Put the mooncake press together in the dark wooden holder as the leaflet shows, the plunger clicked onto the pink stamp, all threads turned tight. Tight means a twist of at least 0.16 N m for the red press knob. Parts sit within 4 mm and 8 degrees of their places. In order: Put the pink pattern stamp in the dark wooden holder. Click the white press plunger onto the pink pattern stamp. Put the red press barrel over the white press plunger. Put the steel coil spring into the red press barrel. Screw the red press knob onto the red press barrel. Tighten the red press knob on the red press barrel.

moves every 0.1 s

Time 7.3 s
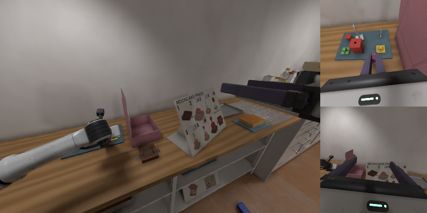C524 R557518329452507588588504547128e613584264 L429598360465568564588500548013e390563277

L533502462499503500500e501480507
L541502472499503500500e514478517
L548501484499503499500e527476525
L551501496499503500500e535474528
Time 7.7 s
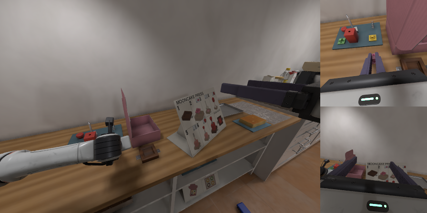C524 R557518329453507588588504547128e613584264 L447598347468568566590500544013e396554283

L552501505499503500500e541473527
L552500510e546478524
L550500511500503499500e544490518
L548501510500504499500e540498513
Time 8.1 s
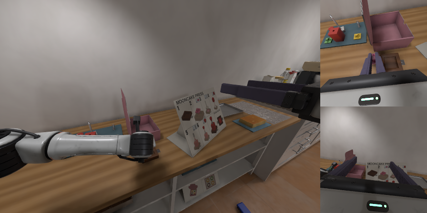C524 R557518329453507588588504547128e613584264 L470599350470569566591501541013e416545294

L543503509500504500500
L530505507
L517508504
L506506501
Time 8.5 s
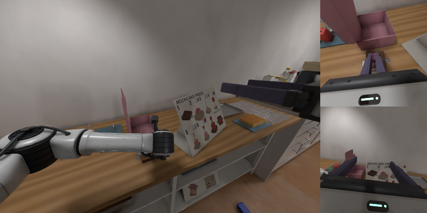C524 R557517329453507588588504547128e613583264 L484601353472569567593501538013e429546297

L501502500
L500500500
hold
hold
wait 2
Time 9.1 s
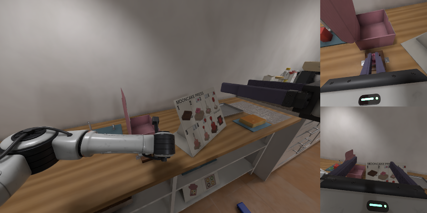C524 R557517329452507588588504547128e613584264 L484601353472569567593501537013e429546297

L500505500
L500510500
L501511500501500499500
L501510500
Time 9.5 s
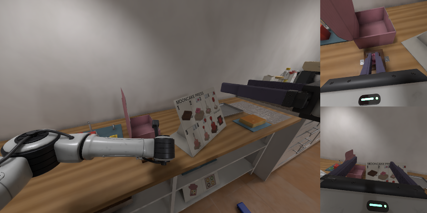C524 R557517329452507588588504547128e613584264 L484605353473569568593499537013e429548296

L499508500500500500500
L499505500
L500503500
hold
hold
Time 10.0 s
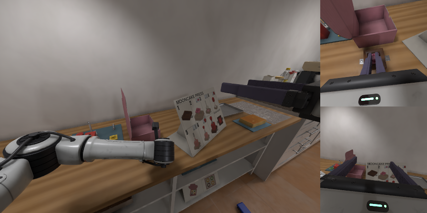C524 R557517329452507588588504547128e613584265 L484607353473569568593500538013e429550296

L500501500500500500511
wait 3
L500501500
hold
hold
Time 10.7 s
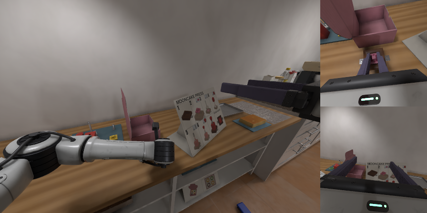C524 R557517329452507588588504547128e613584265 L484607353473568568593500538024e429550296

hold
L500491498
L498482495
L483480491500502500500
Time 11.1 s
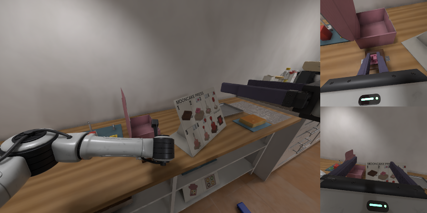C524 R557517329452507588588504547128e613584264 L484603352473568568593500538024e428548296

L466484487501504500500
L456487485501504500500
L453489485501505501500
L451490489501505501500
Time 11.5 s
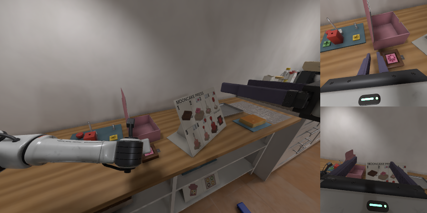C524 R557517329452507588588504548128e613584264 L463596345478567571596499530024e407544290

L450490494501505500536e445490467
L450490502501505500500e450490463
L451490509501505501500e456494461
L453491517501505501500e462497461
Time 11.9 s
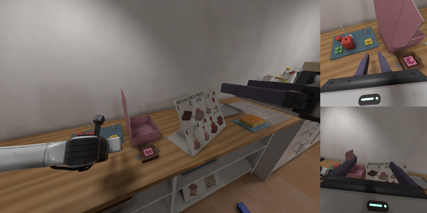C524 R557518329452507588588504548128e613584264 L441592348484566574598499522045e384541274

L455490522501505501500e471496465
L456490525501505500500
L456490526502505500500
L456490526502505500500
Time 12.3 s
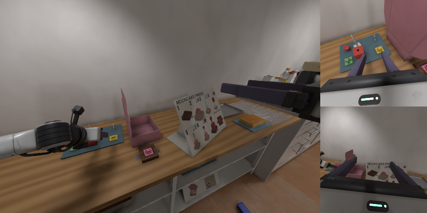C524 R557518329452507588588504547128e613584264 L422588359490564576599499514060e373540260

L457490527502505501500
L457490527502505501500
L458491526502504500500
L461495526502504500500e499497497
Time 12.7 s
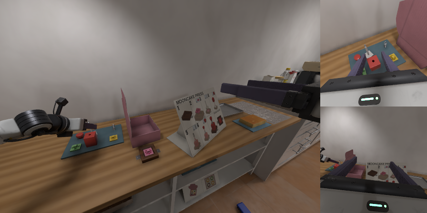C524 R557518329452507588588504547128e613584264 L403584371495562578600499507060e369540253

L467500526501504500500
L479506522
L492510514501501501500
L499508507
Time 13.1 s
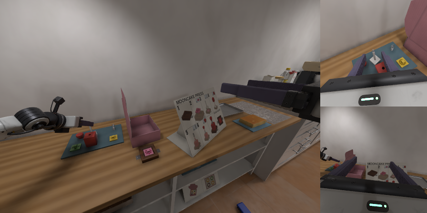C524 R557518329452507588588504547128e613584264 L395586379497562579600500503060e370540256

L500503502500500500500
hold
hold
hold
L500505504500500500468
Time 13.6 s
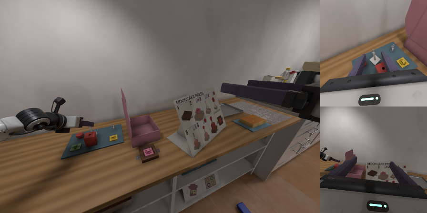C524 R557518329452507588588504547128e613584264 L395587380498562579600500503060e371541256

L500511509
L500517513
L500519515
L500516513
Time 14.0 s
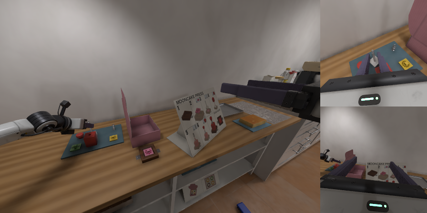C524 R557518329452507588588504547128e613584264 L395592384498562579600500503028e373543261

L500512510
L499509507
L500506505
L500503503
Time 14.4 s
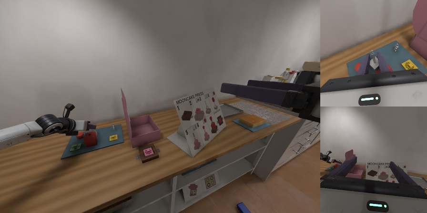C524 R557518329452507588588504547128e613584264 L395598388498562579600500503028e376545264

hold
hold
L500500500500500500472
hold
hold
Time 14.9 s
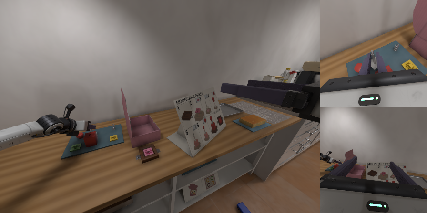C524 R557518329452507588588504547128e613584264 L395598389498562579600500503010e376545264

hold
hold
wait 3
L500490500
L500478500
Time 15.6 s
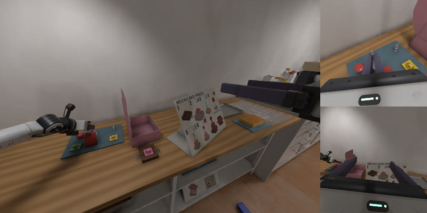C524 R557518329452507588588504547128e613584264 L395596389498562579600500503008e376544264

L500464500500501500500e499485498
L503457498500502500500e498483496
L514459491500504500500e496485492
L526467483500504500500
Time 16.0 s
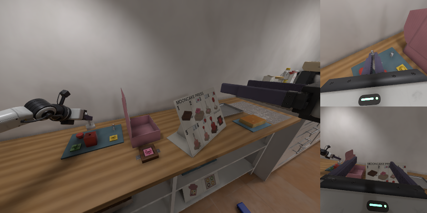C524 R557518329452507588588504547128e613584264 L398579387500561579600500500008e374538262

L535482476500504500500
L541495472500504500500
L543503470500504500500
L544505470500504500500
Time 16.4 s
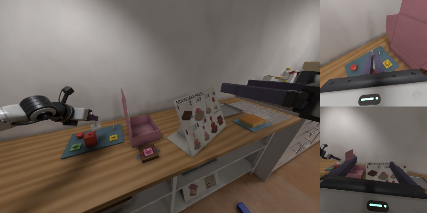C524 R557517329452507588588504547128e613584264 L412575377504561579600500495008e372536258

L544506470499504500500e499498498
L544506470499503500500e501497502
L544505470500503500500e503499505
L543506471500504499500e504501507
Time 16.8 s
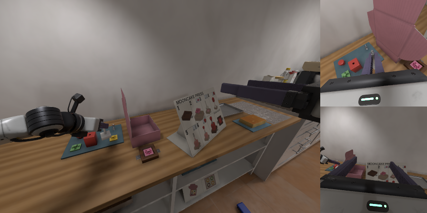C524 R557518329452507588588504547128e613584264 L434577361508561579599501489008e372536258

L543506471499504499500e507500511
L543506470499504500500e509498514
L544506470500504500500e513499518
L544505471500503500500e515499522
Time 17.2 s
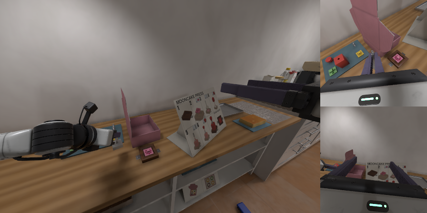C524 R557518329452507588588504547128e613584264 L453580348513561578599500483008e376536264

L545506475500504500500e520498526
L547507482500504500500
L545510500499504500500
L542511518499505500500
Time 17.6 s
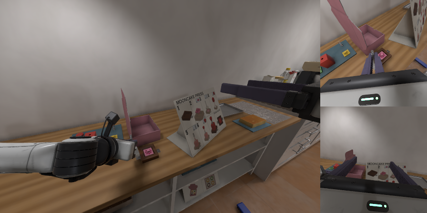C524 R557518329453507588588504547128e613584264 L474583341517562577598500478008e388536278

L533511530500505499500e526504521
L524511535501504499500
L514512527
L507512515500501500500
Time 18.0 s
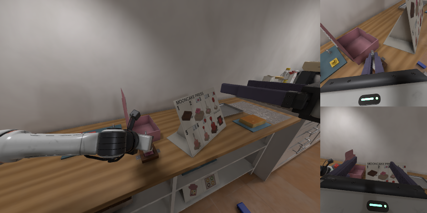C524 R557518329453507588588504547128e613584264 L485589353521562576596500473008e398539285

L502507506
hold
hold
hold
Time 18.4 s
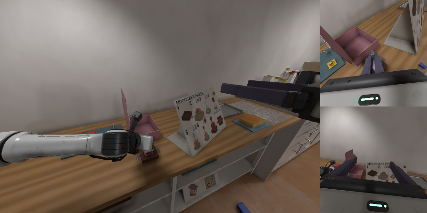C524 R557518329452507588588504547128e613584264 L486591355522562576596500473008e399540286

hold
L500504500
L500508501
L500509500
L500508500
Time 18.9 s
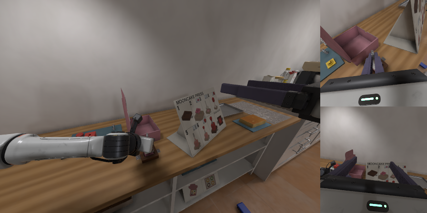C524 R557518329452507588588504547128e613584264 L486593355521562576596500473008e399542286

L500507500
L500507500
hold
hold
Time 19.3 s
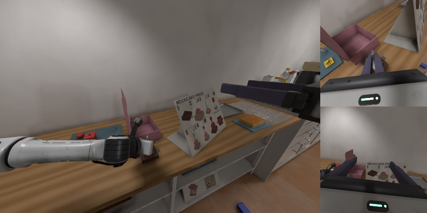C524 R557518329452507588588504547128e613584264 L486596355522561576596500473008e399544286

hold
L499505500
L499508500
L499512500
L500515500
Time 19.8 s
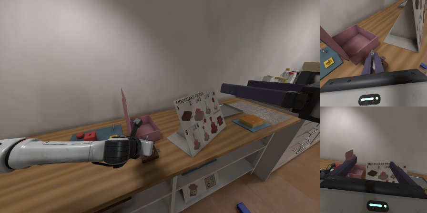C524 R557518329452507588588504547128e613584265 L486596355522561576596500473008e399545287

hold
L499515501
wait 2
L499511501
L499507501e501497501
